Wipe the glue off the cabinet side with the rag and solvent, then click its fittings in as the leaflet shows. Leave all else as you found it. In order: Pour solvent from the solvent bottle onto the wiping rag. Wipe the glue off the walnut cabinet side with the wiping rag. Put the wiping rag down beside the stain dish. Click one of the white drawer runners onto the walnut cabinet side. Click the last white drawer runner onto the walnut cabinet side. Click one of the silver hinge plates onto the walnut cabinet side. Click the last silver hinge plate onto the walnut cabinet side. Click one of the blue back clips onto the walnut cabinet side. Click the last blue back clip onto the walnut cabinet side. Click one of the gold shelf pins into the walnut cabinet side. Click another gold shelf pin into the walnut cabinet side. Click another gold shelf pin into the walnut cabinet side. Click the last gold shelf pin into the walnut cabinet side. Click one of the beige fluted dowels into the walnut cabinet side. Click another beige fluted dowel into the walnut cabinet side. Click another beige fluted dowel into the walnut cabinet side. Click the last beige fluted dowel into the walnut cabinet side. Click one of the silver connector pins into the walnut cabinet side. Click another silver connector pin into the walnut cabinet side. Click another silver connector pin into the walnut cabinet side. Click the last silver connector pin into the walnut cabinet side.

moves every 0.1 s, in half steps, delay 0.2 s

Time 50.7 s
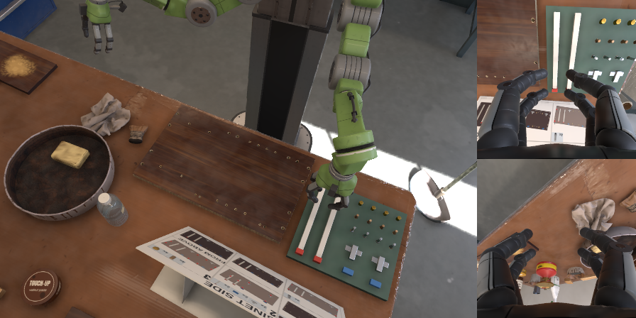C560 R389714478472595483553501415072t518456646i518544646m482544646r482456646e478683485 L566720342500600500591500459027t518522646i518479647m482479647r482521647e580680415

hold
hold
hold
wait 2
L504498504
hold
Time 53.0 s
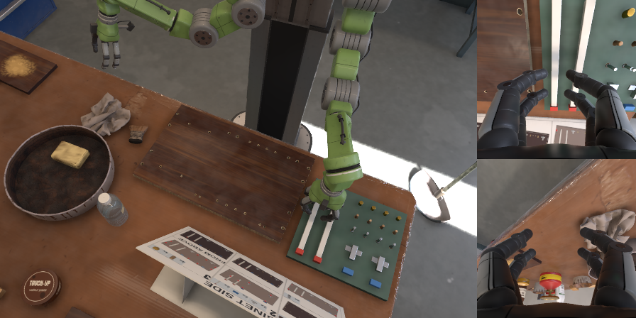C560 R389736481470594484550501413072t518456646i518544646m482544646r482456646e479706485 L566744343500600500591500459027t518522646i518479647m482479647r482521647e581704415

R502518502e498526500 L502516500e500522498
hold
hold
hold
hold
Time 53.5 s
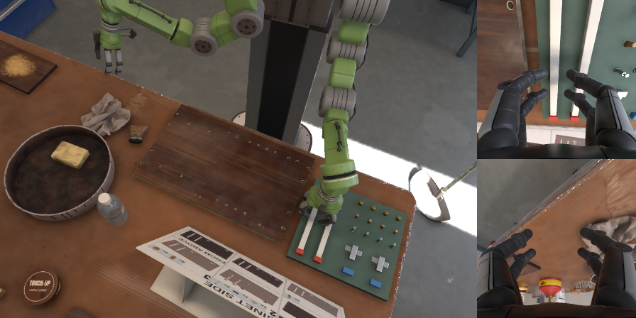C560 R389743481470594484550501413072t518456646i518544646m482544646r482456646e479714485 L566751343500600500591500459027t518522646i518479647m482479647r482521647e581711415

L500502502
L496516502
L494532503500502500500
L496536502
L500530502
L502516500
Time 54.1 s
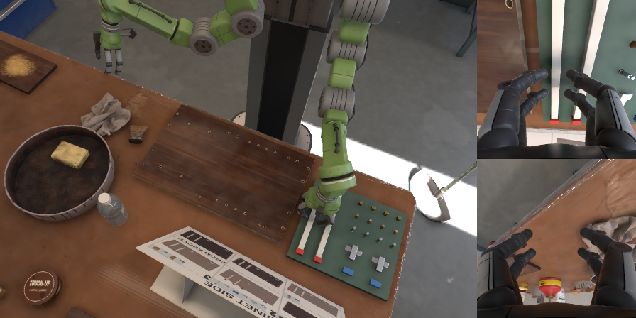C560 R389743481470594484550501413072t518456646i518544646m482544646r482456646e479714485 L565754343500600500591500459027t518522646i518479647m482479647r482521647e580713415

hold
hold
hold
Lt500495500i500505500m500505500r500495500
L500498502
Lt500495500i500505500m500505500r500495500
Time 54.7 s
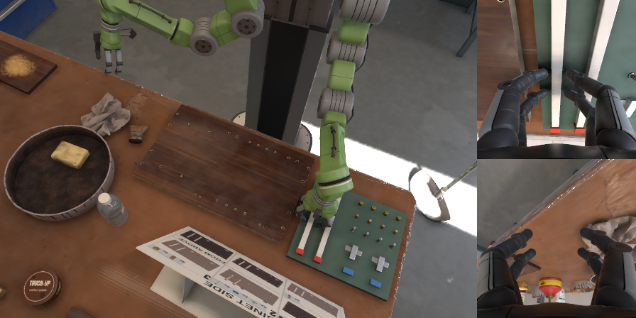C560 R389743481470594484550501413072t518456646i518544646m482544646r482456646e479714485 L565758343500600500591500459027t518522646i518479647m482479647r482521647e580715416

Lt500495500i500505500m500505500r500495500
Lt500495500i500505500m500505500r500495500
Lt500495500i500505500m500505500r500495500
Lt500495498i500507497m500507497r500493497
L502500502t500486493i500522489m500522489r500479489
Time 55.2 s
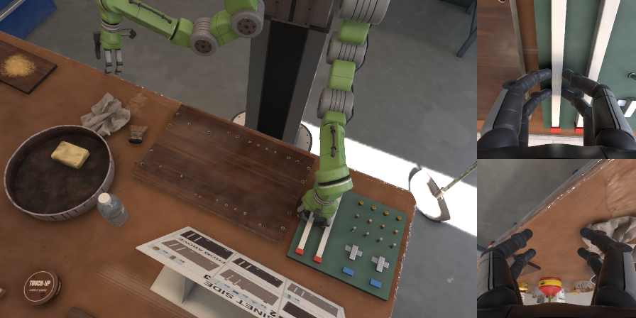C560 R389743481470594484550501413072t518456646i518544646m482544646r482456646e479714485 L565758343500600500591500459013t518514647i518485647m482485647r482515647e580715416

Lt500477487i500534480m500534480r500467480
Lt500474485i500536477m500536477r500464477
L502486502t500475486r500465479
L502466502
L489446507m500535478
L472430517
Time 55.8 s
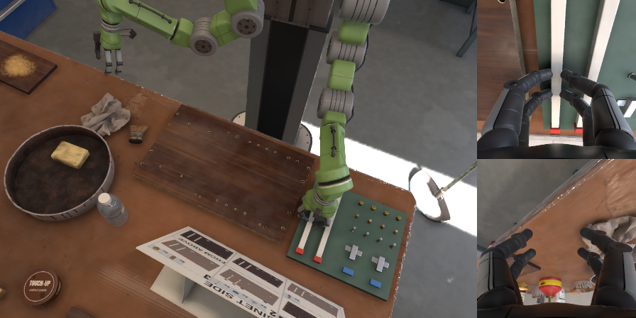C560 R389743481470594484550501413072t518456646i518544646m482544646r482456646e479714485 L565758343500600500591500459009t518512646i518487646m482487646r482513646e580715416

L446436533
L421462548
L406486557
L399496560
L399498560
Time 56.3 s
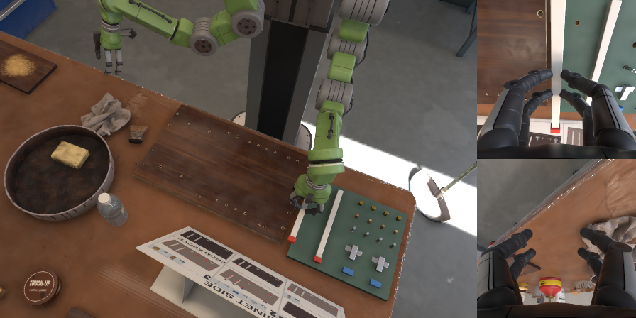C560 R389743481470594484550501413072t518456646i518544646m482544646r482456646e479714485 L555744349500600499591499459009t518512646i518487646m482487646r482513646e577707419

L399500560
L400498558
L402500558502502502500
L402498558
L401500560
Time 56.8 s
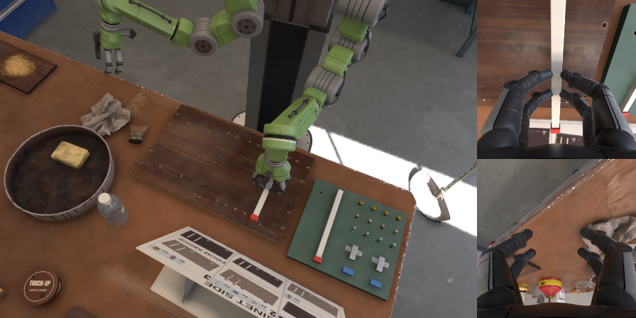C560 R389743481470594484550501413072t518456646i518544646m482544646r482456646e479714485 L531744363501600499591499459009t518512646i518487646m482487646r482513646e569705426

L399498560
L399500560
L402498558
L402498558
L402498558
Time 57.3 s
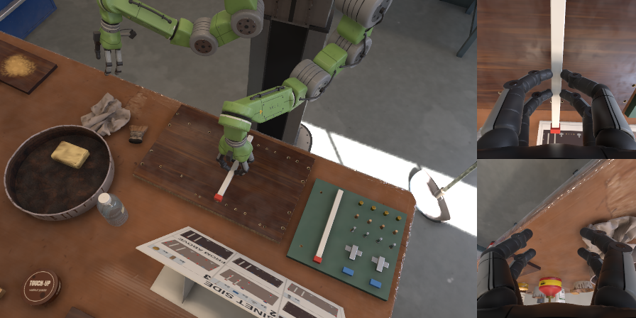C560 R389743481470594484550501413072t518456646i518544646m482544646r482456646e479714485 L503744380501600500591499458009t518512646i518487646m482487646r482513646e559701429

L402496558500502502500
L402496558
L401498560
L404502558
Re498502500 L406508555e433456511
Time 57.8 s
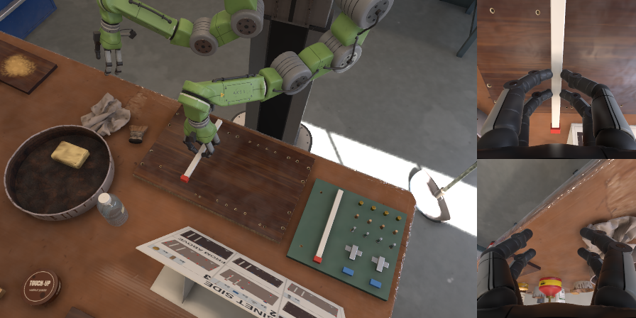C560 R389743481470594484550501413072t518456646i518544646m482544646r482456646e479714485 L477744395501600500590499457009t518512646i518487646m482487646r482513646e543696431

L423520544e443466508
L451538529e463492506
Re500496500 L476550516e481516504
L491542505e492516501
L500526500e498512500
